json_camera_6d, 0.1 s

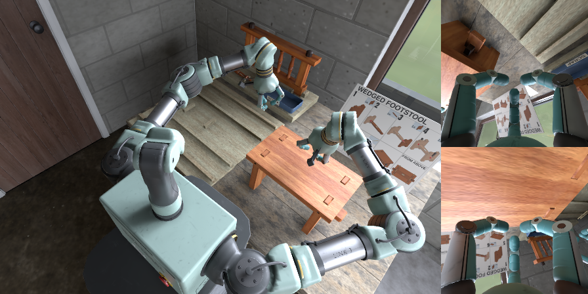R 322 6 943, -3 25 97, -41 -89 22, 22, tips 0 -19 133, 16 9 133, -17 10 133. L 190 -170 1082, 20 65 73, -45 -60 66, 22, tips 0 19 133, 16 -9 133, -16 -10 133. Base. Camera 1790, 2 -63 -78
{"right": {"position": [0.322, 0.006, 0.943], "rotation": [-0.911, 0.389, -0.135, -0.410, -0.885, 0.219], "gripper": 0.022, "thumb": [0.000, -0.019, 0.133], "index": [0.016, 0.009, 0.133], "middle": [-0.017, 0.010, 0.133]}, "left": {"position": [0.190, -0.170, 1.082], "rotation": [-0.869, 0.462, -0.175, -0.453, -0.603, 0.657], "gripper": 0.022, "thumb": [0.000, 0.019, 0.133], "index": [0.016, -0.009, 0.133], "middle": [-0.016, -0.010, 0.133]}, "base": [0.000, 0.000, 0.000]}

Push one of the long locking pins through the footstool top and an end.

{"right": {"position": [0.323, 0.008, 0.942], "rotation": [-0.912, 0.388, -0.134, -0.409, -0.886, 0.217], "gripper": 0.022, "thumb": [0.000, -0.019, 0.132], "index": [0.016, 0.010, 0.133], "middle": [-0.017, 0.010, 0.133]}, "left": {"position": [0.192, -0.168, 1.080], "rotation": [-0.870, 0.461, -0.174, -0.451, -0.605, 0.656], "gripper": 0.022, "thumb": [0.000, 0.020, 0.133], "index": [0.017, -0.010, 0.133], "middle": [-0.016, -0.010, 0.133]}, "base": [0.006, 0.055, 0.053]}
